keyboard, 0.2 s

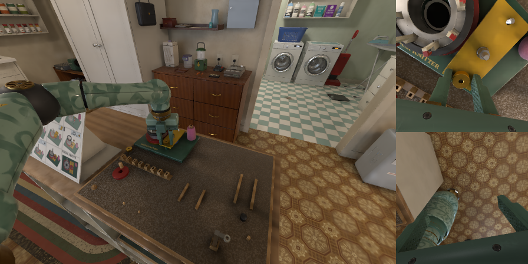R 447 236 23, 0 100 -1, 91 0 -41, 110. L -130 399 462, 0 100 0, 100 0 0, 32. Base. Camera 469, 0 60 80, 100 0 0

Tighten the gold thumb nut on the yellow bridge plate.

L> a1 s1 q25
